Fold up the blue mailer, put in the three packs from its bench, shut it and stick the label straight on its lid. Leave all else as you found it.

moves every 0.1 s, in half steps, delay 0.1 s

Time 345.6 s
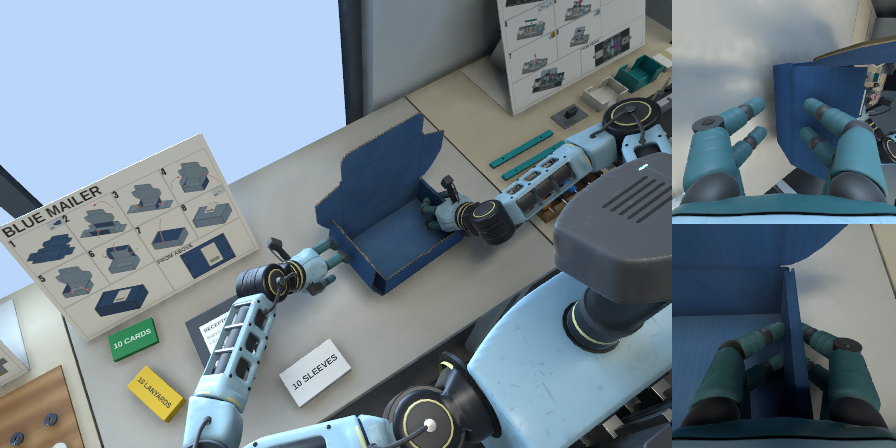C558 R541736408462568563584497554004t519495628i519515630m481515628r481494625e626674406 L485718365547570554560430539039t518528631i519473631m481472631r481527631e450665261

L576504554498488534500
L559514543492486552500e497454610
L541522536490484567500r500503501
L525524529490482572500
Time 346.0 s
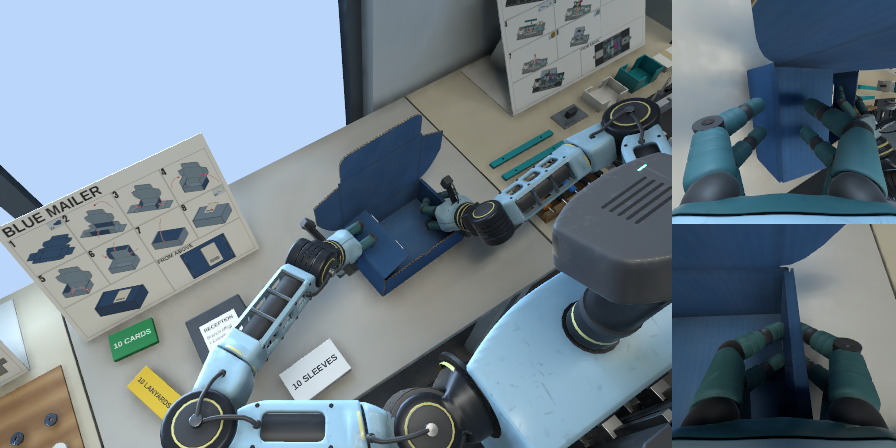C558 R541736407463568563584497553004t519495628i519515630m481515628r481494625e626674406 L496719374529579554570444545039t518528631i519473631m481472631r481527630e448660275

L511516522494486555500
L506508513i500499501
hold
Lm500502500
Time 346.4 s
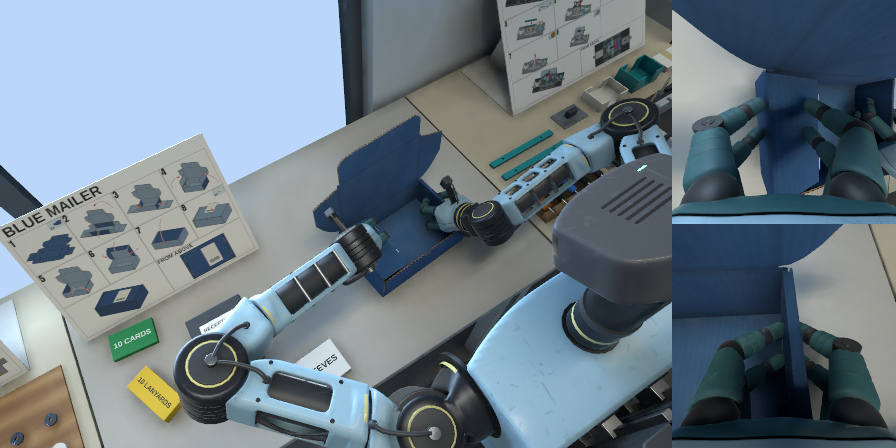C558 R541736407463568563585497553004t519495628i519515630m481515628r481494625e625674406 L498721376503585552579466551040t518528631i519472631m481470631r481530631e450654291

Lm500503500r500499500
L499502503499500503500
Lm500504500r500498500
hold
L501508497500496504500t500496501i500506500m500501500r500499500
L502514492501490513500m500499500
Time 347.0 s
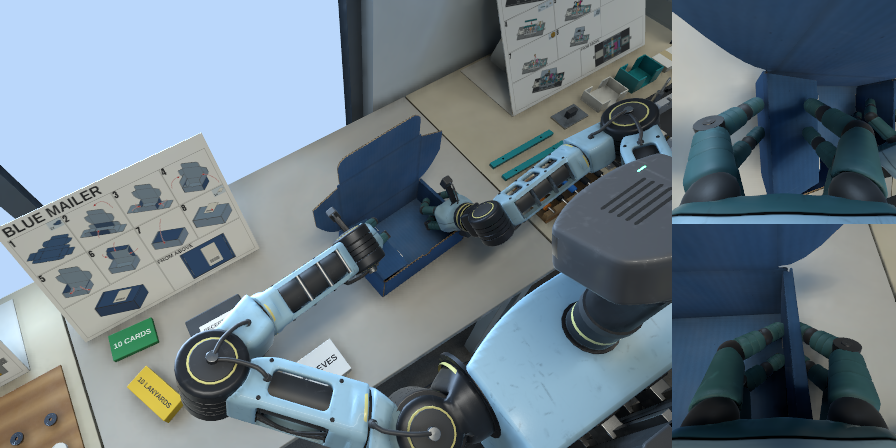C558 R541736407463568563585497553004t519495628i519515630m481515628r481494625e626674406 L498721377501585552579467552041t518528631i519471631m481470631r481530631e450654292

L503522489502486522500t500496500i500506500
L499528491503488528500t500494500i500501500r500499500
L498532497505490532500t500494500
L496534500508492535500t500495500
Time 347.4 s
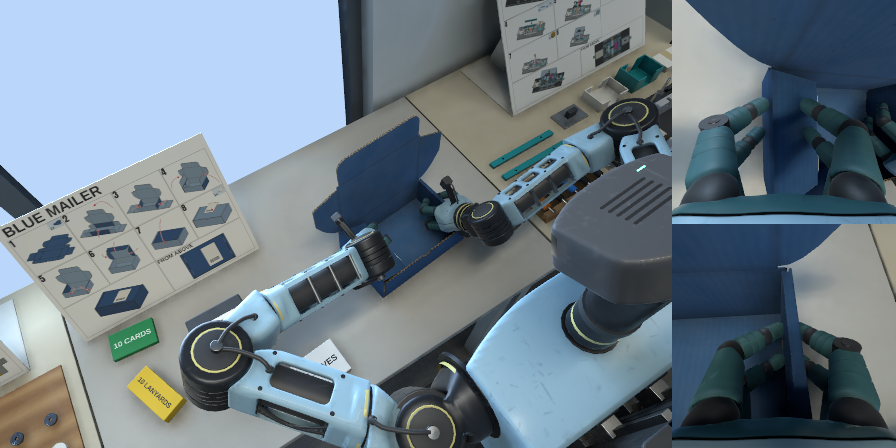C558 R541736407463568563585496553004t519494628i519514630m481515628r481494625e625674406 L498723375492584553579472555031t518524631i519477632m481470631r481530631e451654296

L494534501510494539500t500495500
L495534503510496539500t500495500
L495530503509496537500t500495500
L494524501507498534500t500499500i500502500m500501500
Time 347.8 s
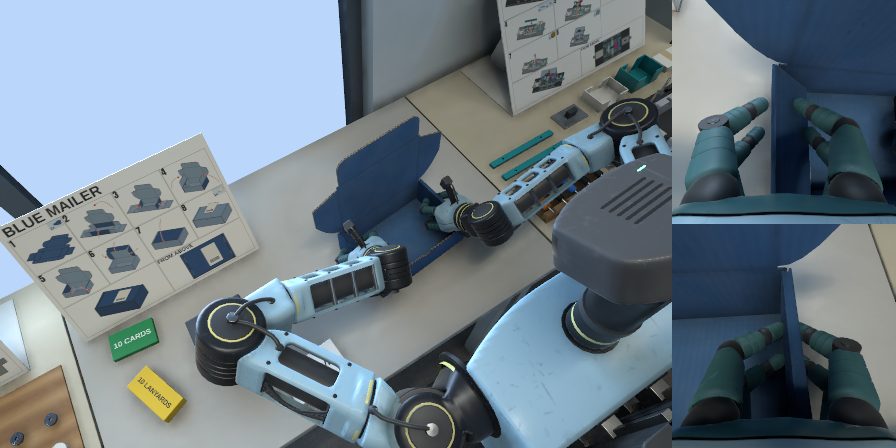C558 R541736407463568563585496553004t519494628i519514630m481515628r481494625e625674406 L496729375472577557581487558024t518516631i519476632m481469631r481530631e454657305

L496516500505498527500t500489495i500520493m500519495r500480495
L496510500506498522500t500478488i500536482m500537485r500463485
L496504500504498514500t500471482i500542472m500544475r500455475
L494502499i500537475m500531482r500462478
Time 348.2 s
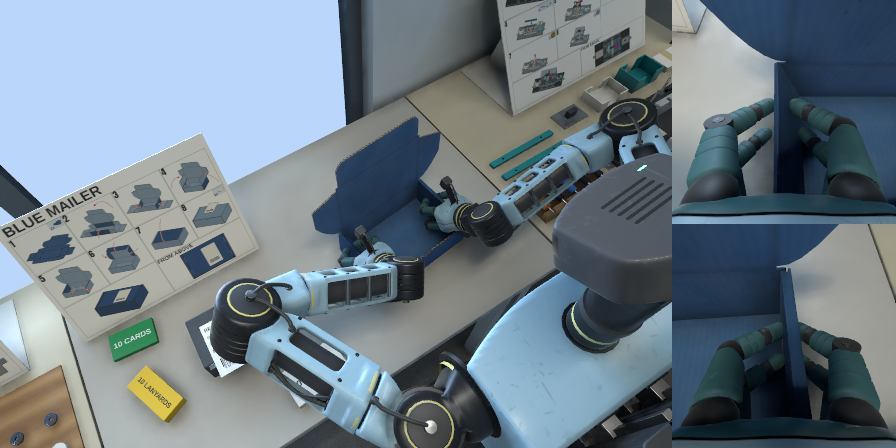C558 R541736407463568564585496553004t519494629i519514630m481515628r481494625e625674406 L496732376459569560581498558010t518511629i519485629m481484628r481522630e457659313

L499500498500500504500i500534477m500527485r500469482e504494507
L499500498m500525486
hold
hold
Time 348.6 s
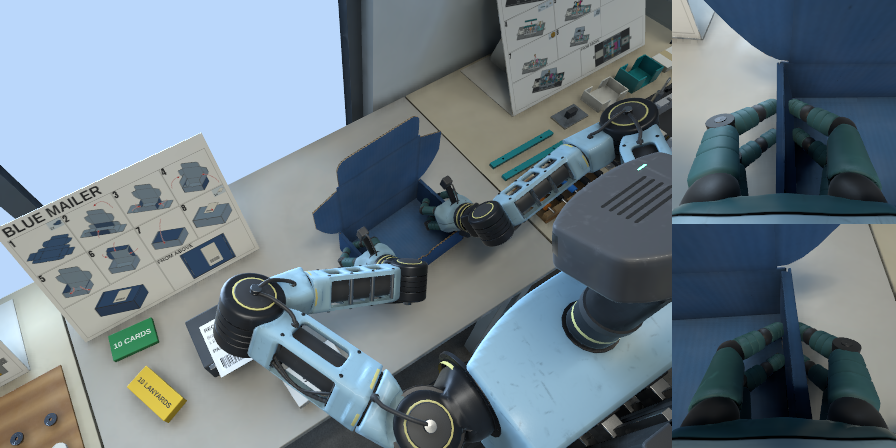C558 R541736407463568563585497553004t519494628i519514630m481515628r481494625e625674406 L495732375457568560581500558006t518510628i519488628m481488626r481516628e458659314

hold
hold
L500504500t501481490i500527484m500518491r500477488
L500510500t501486494i500519491m500510497r500486494
L500518500501500502500t501491497i500513495m500503500r500493498
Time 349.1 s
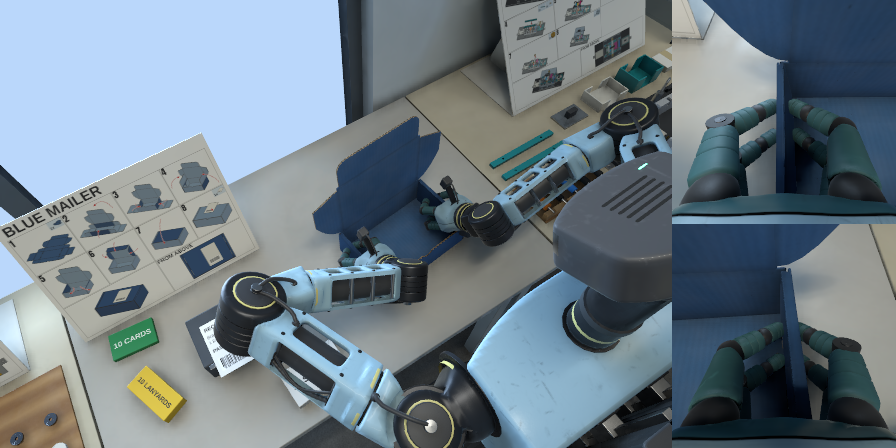C558 R541736407463568563585497553004t519494628i519514630m481515628r481494625e625674406 L495732375457568559581501559006t518510629i519488628m481488626r481516629e459658314

R505514504 L501526502499500503500t500493498i500509497m500499501r500497499
L501532502499502506500t500495498i500507497m500497501r500499499
L499536503497502507500t500496498i500505498r500497499
L498534501t500498499i500504499m500497501r500500499
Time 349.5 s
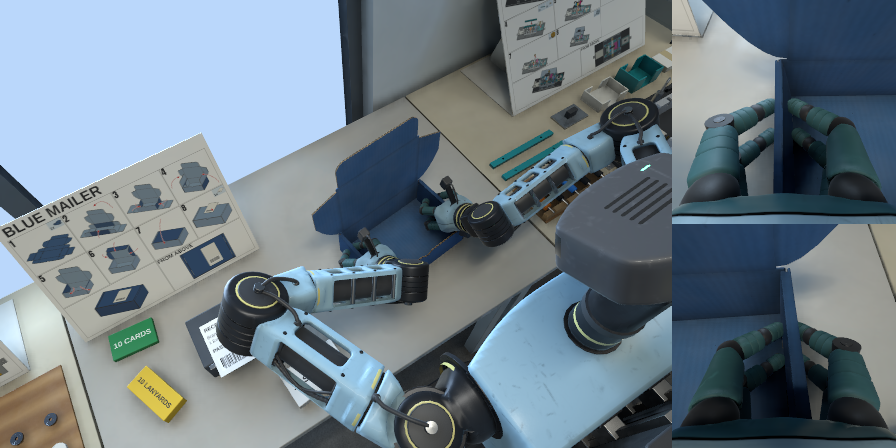C558 R541736407463568564585496553004t519494629i519514630m481515628r481494625e625674406 L495733375456568558581502559007t519510629i519486629m481485628r481516628e459659315

L497532502i500504499m500497501r500502500
Lt500501501i500504499m500497501r500503501
Li500504499m500497501r500503501
Lt500497500i500507498m500501500r500499500
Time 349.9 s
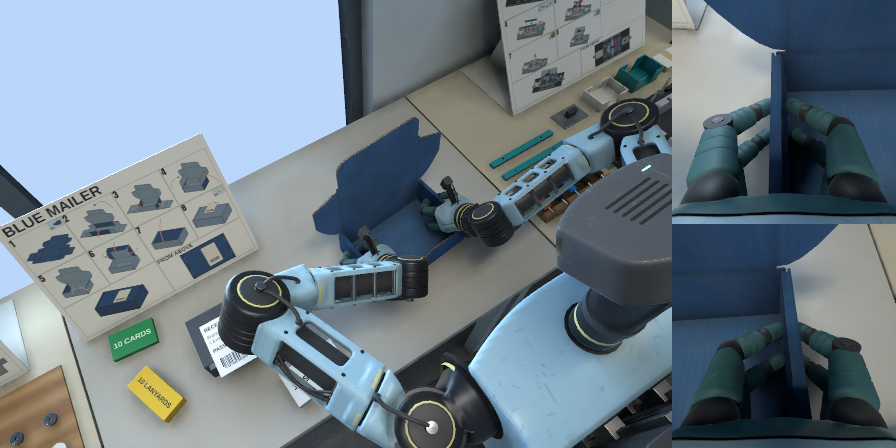C558 R541736407463568564585496553004t519494629i519514630m481515628r481494625e625674406 L496735375457571555581504559009t519509629i519484629m481482629r481517628e459659316

Li500506499r500499500
L492518502513502506500t500490496i500517494m500513496r500487496
L492508502515500505500t500482490i500531483m500526487r500474487
L492498502517500504500t500475483i500540472m500534478r500466478
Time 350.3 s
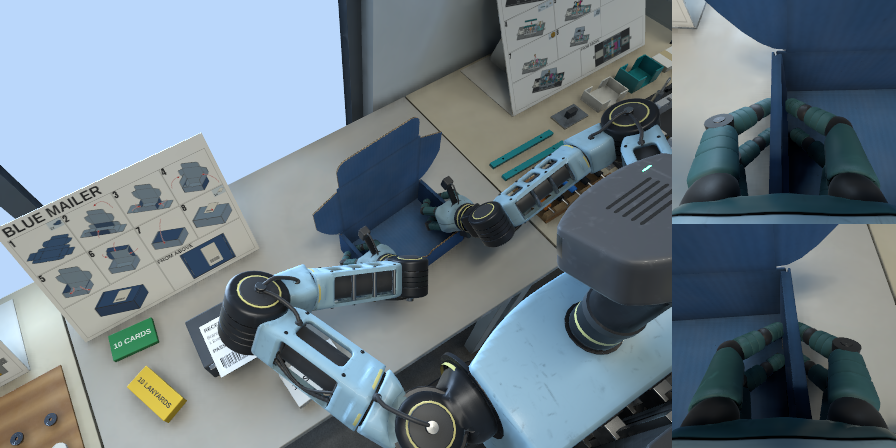C558 R541736407463568564585496553004t519494629i519514630m481515628r481494625e625674406 L496735375458572555581503559006t519507629i519485629m481486628r481512627e459659316

L492490502t500476484r500473482
L493486504m500531479
L493484504513504506500i500537473
hold
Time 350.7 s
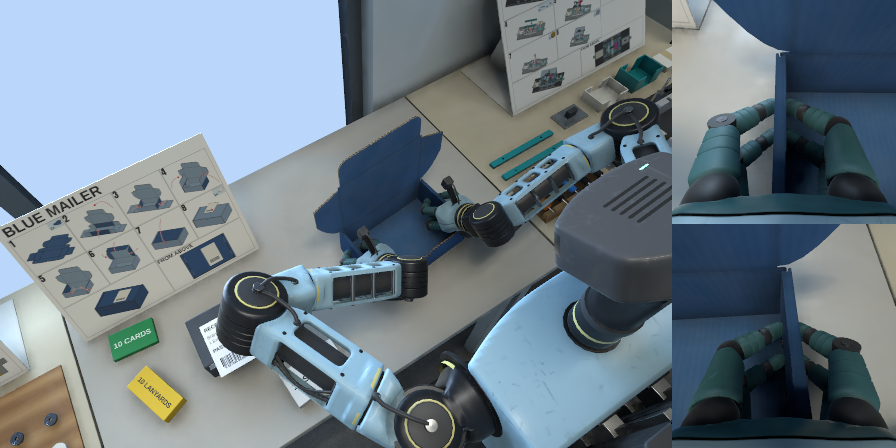C558 R541736407463568564585496553003t519494628i519514630m481515628r481494625e625674406 L496734375457571556580501560002t518506628i519488629m481488628r481507625e459659315

hold
hold
L493498500
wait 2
L494500501t500481488i500530480m500525485r500482489
L494504501t500486493i500523488m500517492r500490495
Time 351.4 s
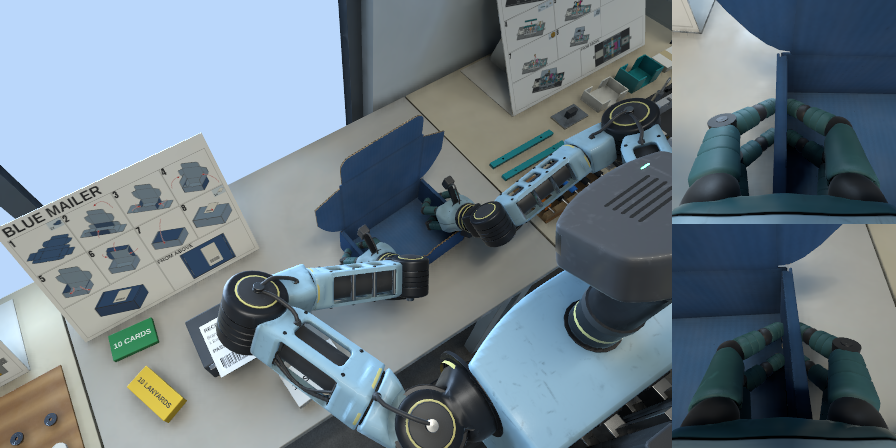C558 R541736407463567564585497553003t519494628i519514630m481515628r481494625e626674406 L496733375457570556580502560002t518507628i519488629m481488628r481507625e459659315

L494514501t500490495i500516492m500510495r500496498
L494524501t501492497i500512495m500506498r500499500
L496528500509504506500t501494498i500510496m500503499r500502501
R500514504 L497528502505504509500t501495498i500508496m500501499r500503501
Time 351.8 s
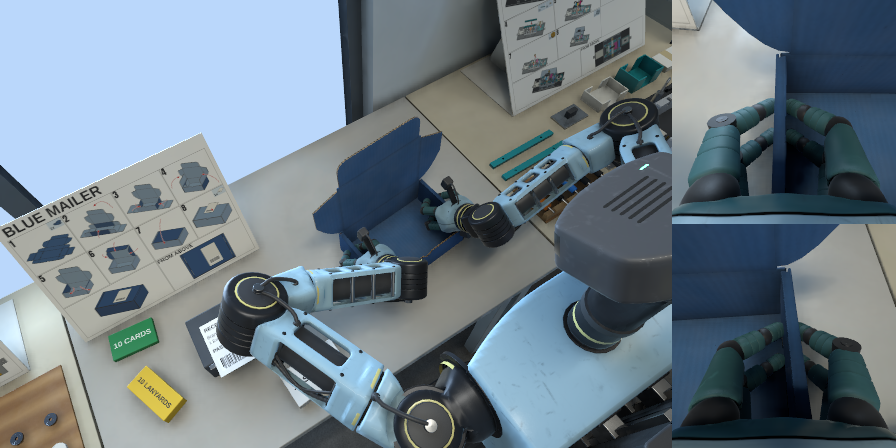C558 R541736407463567564585496552003t519494628i519514630m481515628r481494625e625674406 L496734375457570557580501560004t518507629i519487630m481487628r481508626e459660315

L497528502t500496499i500507497m500500499r500505502
Lt500497498i500507497m500499500r500505501
Lt500498499i500506498m500499501r500505502
Li500506498m500498501
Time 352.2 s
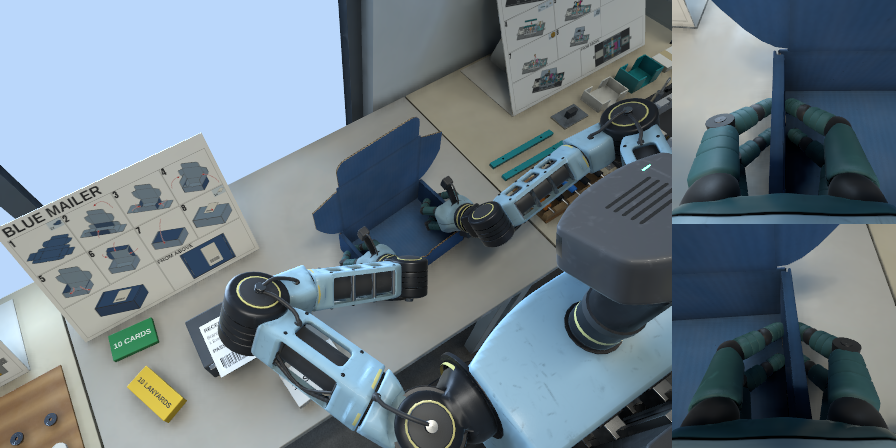C558 R541736407464568564585496552003t519494628i519514630m481515628r481494625e625674406 L496735375457571555581503559005t519507629i519485630m481485628r481513628e459660315

Lt500499500r500503501
Li500505498
Rt500505498i500490496m500494498r500502499 L494520501i500503499r500501500
R500512504t500501500i500501500m500501500r500501500 Lt500500499i500501500m500501500r500499500
R500510504t500498500i500502500m500502500r500498500 L494518501t500502500i500498500m500498500r500501500
R503510505501496506500t500496500i500504500m500504500r500496500 Lt500504500i500497500m500497500r500502500
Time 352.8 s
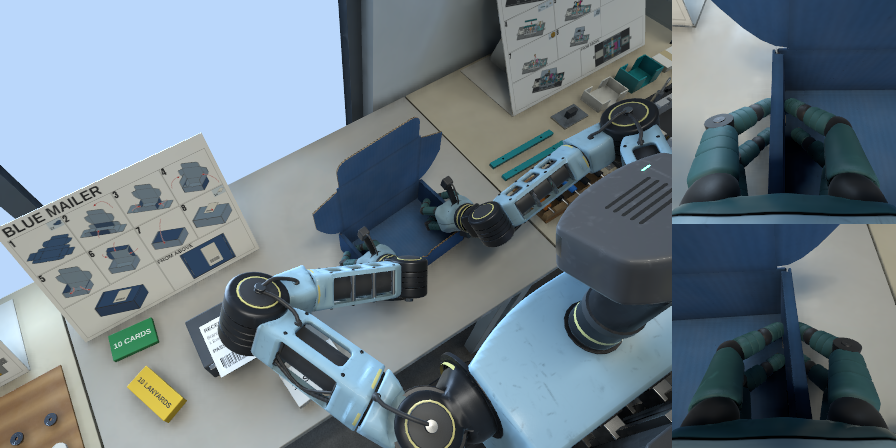C558 R541736407463568564585496553005t519494629i519515630m481517629r481494625e625674406 L496735375457572555581502559007t519507629i519484630m481484629r481516629e459660315

R507484503494494506500t500487501i500507500m500508501r500489502 L496498498507502503500i500497500m500499500r500499500
R514440501482490504500t500486502i500508501m500511502r500488504 L500464493501502494500m500503500e488474477
R524394501466490507500i500504501r500489505 L506420487495500484500t500507501i500500501m500501501r500500501e478448453
R534364498450494507500t500495501r500491503 L516378481489498471500t500507501m500500501r500502501e474430431
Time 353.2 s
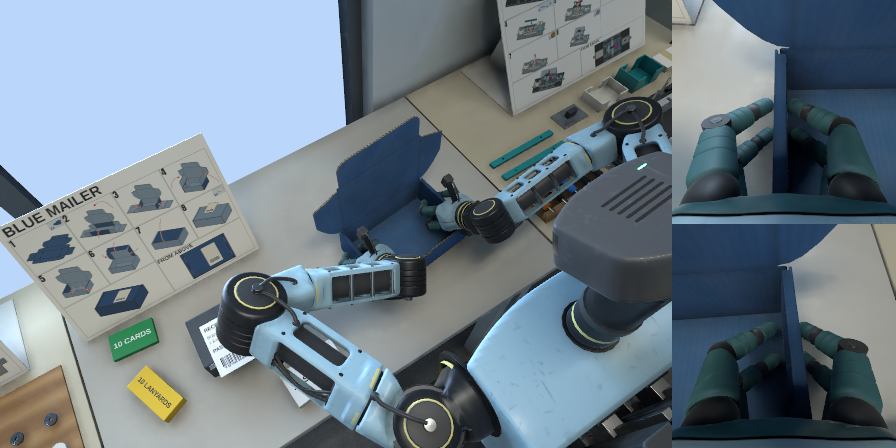C558 R541734408463570560584499554022t519483630i519522631m481524630r481486627e628673406 L496735375459573554581502559014t519512629i519481630m481483629r481516629e458659314

R539378502435508509500t500498501m500499501r500495502 L531378481485480460500i500500501m500498501r500503501e487438452
R542418519420526511500m500495501r500497501 L543408497485450448500t500504501i500499500m500498501r500503501e507460496
R545456538407544513500t500499500 L552446515485422441500m500498501e522486536
R547480551399554515500m500496500 L556472529486406438500i500499500m500498501r500502501e529504555
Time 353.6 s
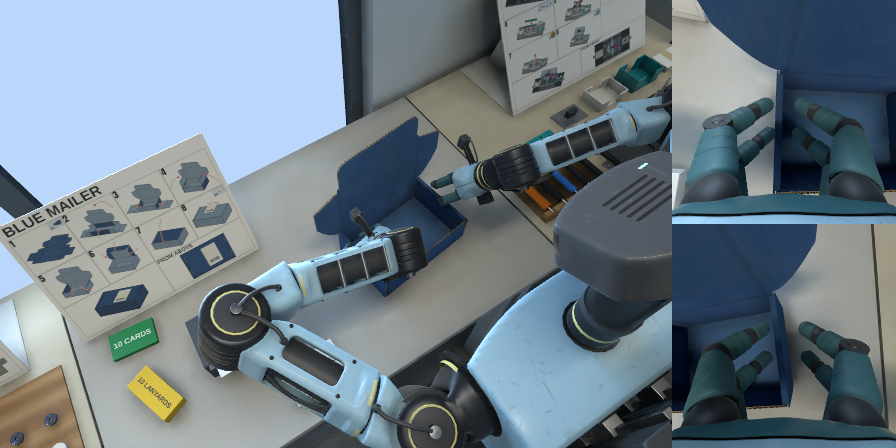C558 R548716408461584536586519548029t519478631i519523631m481527631r481478631e644662401 L500717372469584545574491567021t519519630i519481631m481482630r481518630e456649307

R549486552396560514500r500499500 L558486533486398438500e530516557
R552490550398560513500 L558490530485396441500e527522552
R551490549400560512500 L556494527485396441500e523524542
R551494549400560512500 L554496528485396441500
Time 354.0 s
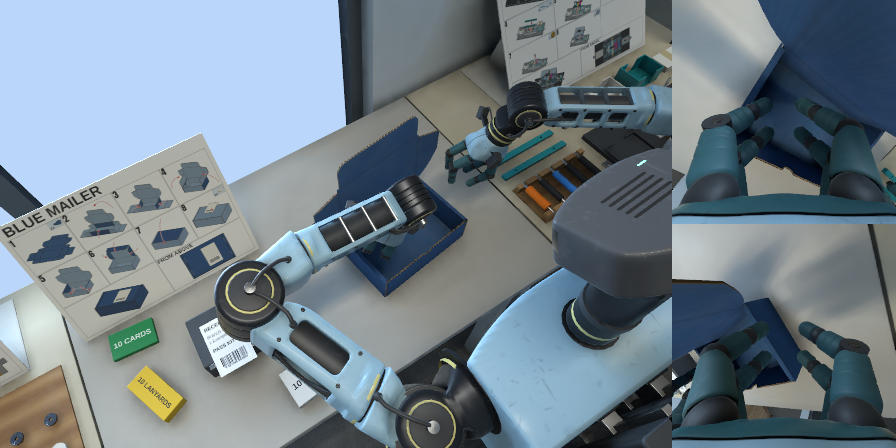C558 R556714416460591497591540501029t519477631i519523631m481523631r481477631e652662397 L509714377482595523522481596023t519520631i519480631m481481631r481520631e461651316

R542494557403562510500 L550508528486400443500
R523494568406564504500 L547524527487404445500
R486494577417566495500 L539558521490422457500
R442492582431562486500 L526596512495452473500
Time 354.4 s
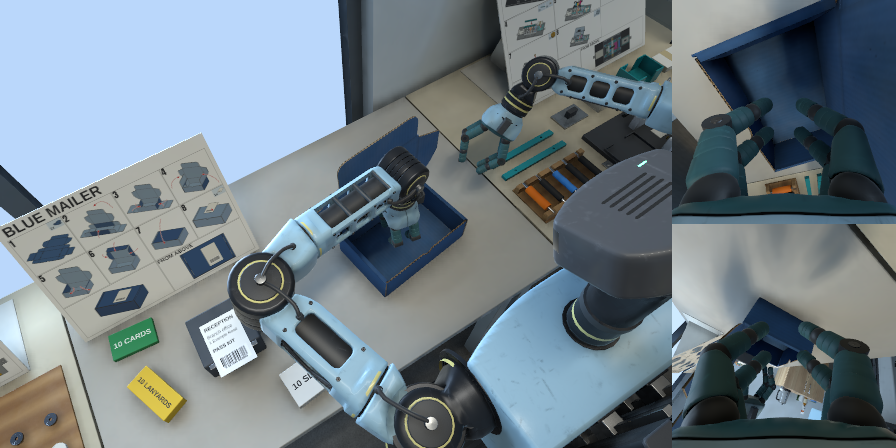C558 R562713423449580468582534455029t519477631i519523631m481523631r481477631e653666397 L517714381501599511467490594023t519520631i519480631m481481631r481520631e463656320

R408494552448550485500 L513618506499478487500
R389500498464532494500 L507616500
R414504452480518503500e468506513 L503594498
R466502434491510505500 L502568496e506526506
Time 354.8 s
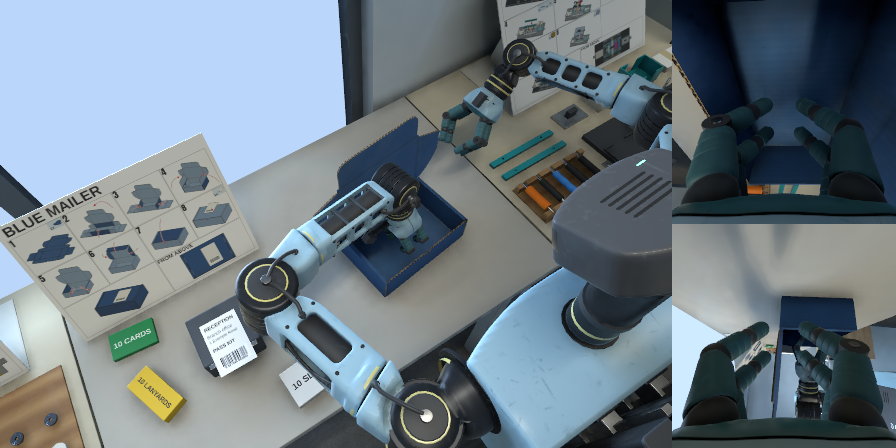C558 R553711434441568456563505422030t519477631i519523631m481523631r481477631e638668404 L522729384514599509441501581023t519520631i519480631m481480631r481520631e464665322

R516500431499516503500 L501544497e506514506
R542498427502528499500 L501522497e505508504
R541502418502538496500
R529500414501544494500 Li500499501
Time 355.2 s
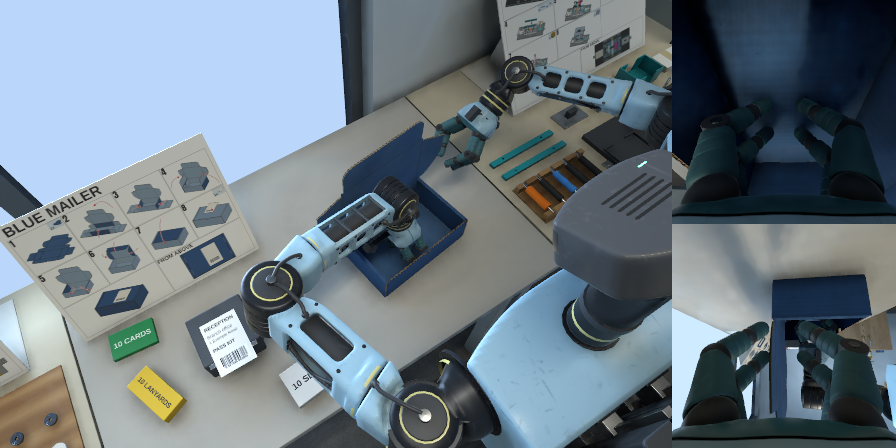C558 R549712424435565460553501415029t519477631i519523631m481523631r481475631e646666401 L522738384514599510441500581023t519520630i519481630m481480631r481520631e465668323

R512498413503544493500r500504500 Lt500499500i500503500m500505499r500495499
R493496415503542493500r500507499 Lt500495499i500509498m500511497r500489497
R471496422503542493500r500509499 Lt500491497i500516495m500517494r500483494
R448496434500542493500r500510498 Lm500513495r500487495
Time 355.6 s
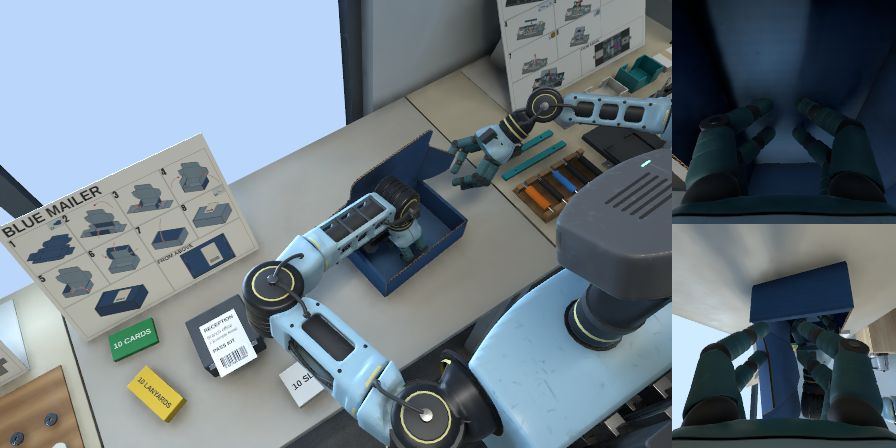C558 R552712411430568479530501405029t519477631i519523631m481523631r481471632e660665392 L522738384513599510441500581023t519520630i519481630m481484630r481516630e465668323

R427494451500542493500r500510498 Lt500493499i500509498m500504498r500495498
R410494471500542493500 Lt500499502i500499501m500497501r500503501
R399492496500538493500 Lt500509505i500486505m500487504r500513504
R395494520501532494500 Lt500511506
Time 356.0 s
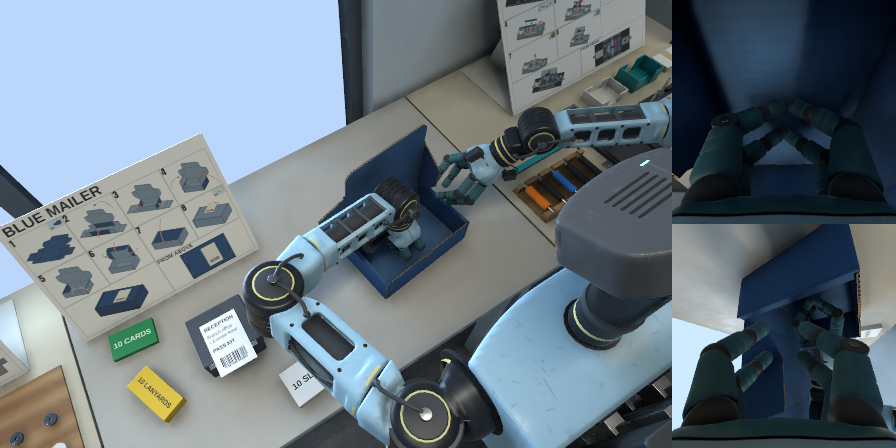C558 R542712403430571496505500400029t519477631i519523631m481523631r481480630e656662395 L522739384513599510441499581002t519512627i519494626m481492627r481507627e465668323

R405494532501522494500r500501500 Lt500512506i500485505m500490503r500510503
R424496537r500499501 Lt499513505i500486504
R448498530r500497501 Lt499513505i500487504
Rr500495501 Lt499514504i500487503
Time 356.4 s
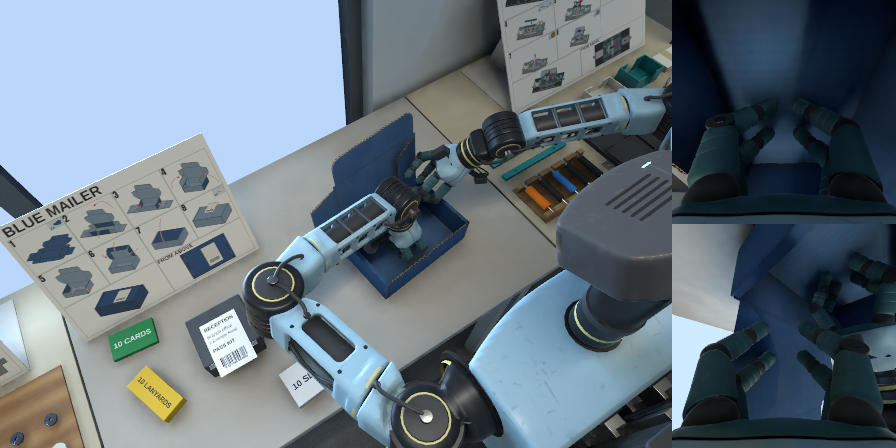C558 R527711407433574506491500400029t519477631i519523631m481523631r481483630e640660403 L522738384513599510441499581013t519515630i519486629m481481631r481519631e465668323

Rr500493502 Lt499515504i500486503
Rr500492502 Lt500516504i500486503
Rr500490502 Lt500516504
Rr500489503 Lt500517504i500487503
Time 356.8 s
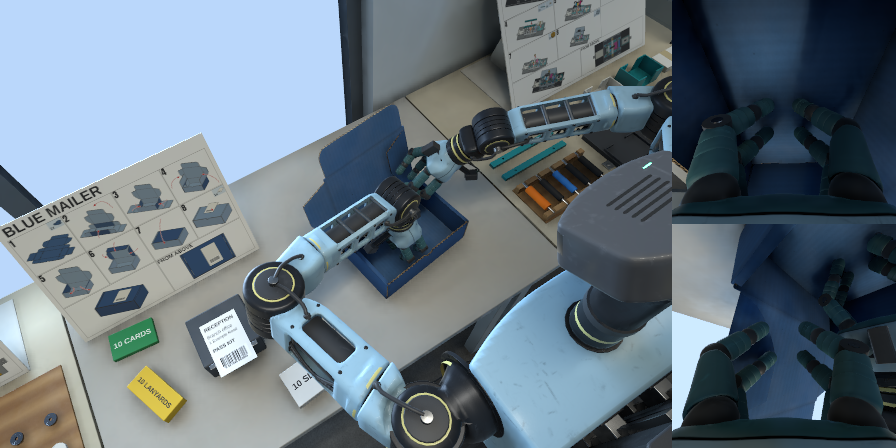C558 R524711409433574507490500400029t519477631i519523631m481523631r481484629e637660404 L522738384513599510441499581018t518516630i519482630m481480631r481520631e465668323

Rr500488503 Li500488503
R504502500r500487503 Lt500521503i500485503m500497500r500503500
R531502481500496500500r500487502 Lt500522503i500484503
R562502460501488497500r500487502 L497518499t500522503i500484503
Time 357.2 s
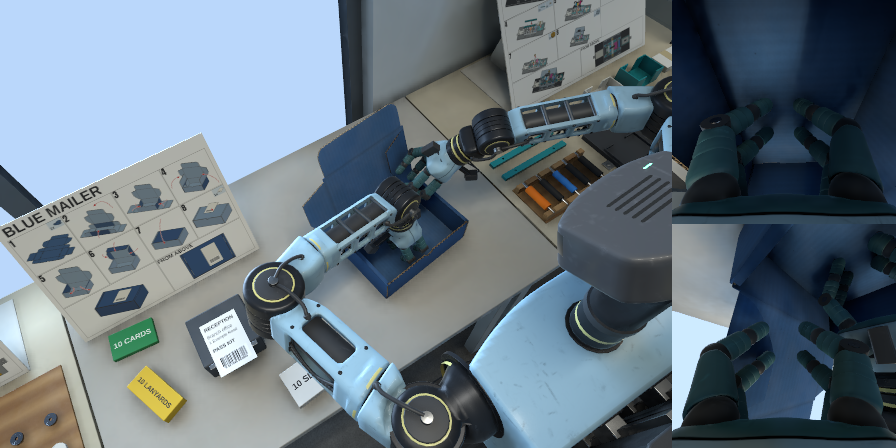C558 R524711409433574507490500400029t519477631i519523631m481523631r481482630e637660404 L522738383513599510441500581021t519517631i519480630m481480631r481520631e465668323

R589502438501472483500r500489502 L497518499t500520502i500485502
R596500427501458471500 L497506499i500485502r500501500
R571498436503454467500 L492468495501502494500
R538498451504456472500r500500499 L488424491505502492500t500505500i500497500m500503499r500497499
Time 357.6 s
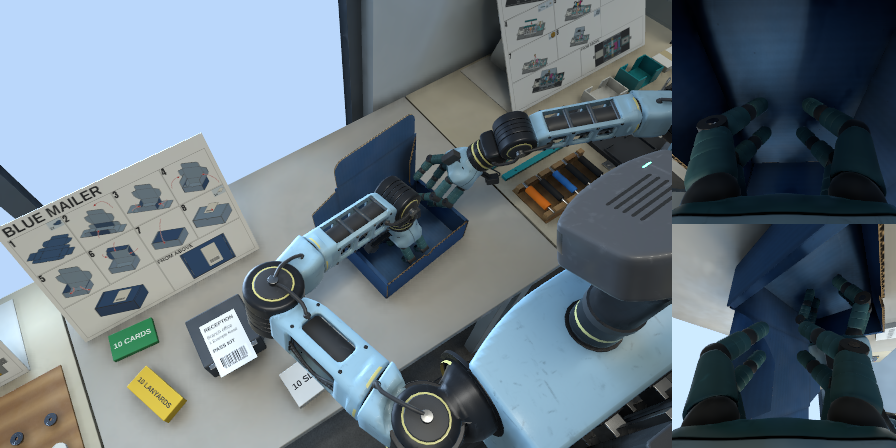C558 R536711401437578500502502400029t519477631i519523631m481523631r481469632e647660400 L522738384513599510441500581038t518529632i519474631m481477631r481523631e465668323

R515496463504460476500r500503499 L484380489506502491500t500482496i500522495m500515495r500484495
R505494466506462480500r500505499 L479364480508502490500t500466490i500541484m500531486r500469486
R505494469506464482500r500506499 L458378470512506485500t500498499i500504499m500496501r500504501
R497498472508462479500r500506499e449480517 L429406457519512481500t500500501i500498501m500494503r500507503
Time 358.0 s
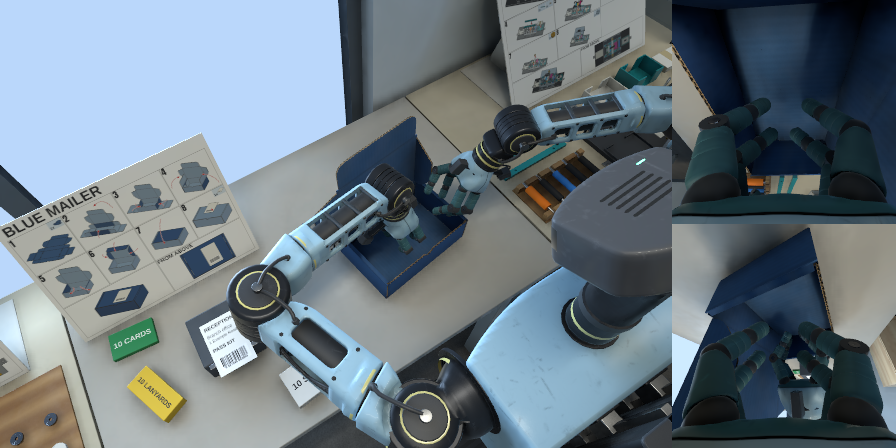C558 R541711394449585490522502403029t519477631i519523631m481523631r481470632e645658401 L521726383516598512441500581031t518526631i519478631m481485629r481515629e461662318

R470502467512450469500e401468526 L397446443528520476500t500509504i500483506m500484505r500516505
R439510462519442458500 L378478434534524475500
R412530467521454457500 L367498429535526474500
R405558476520476464500 L363506427537526473500
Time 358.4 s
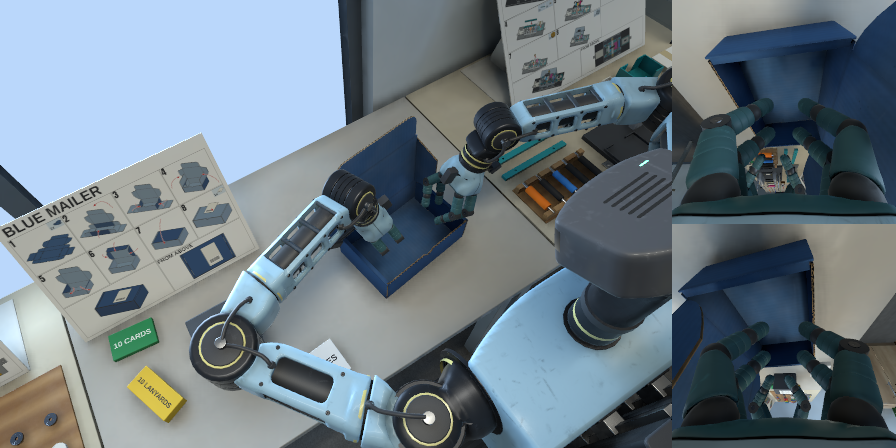C558 R538711389468593484550502413029t519477631i519523631m481523631r481476631e632654404 L507711375530592523448495585026t518522631i519480630m481480630r481520630e450663297

R431594486515492479500 L364508428535524474500
R463618492 L369508435534520475500
R488620496 L371504462525510473500
R496604498 L380500499512496469500e503506482
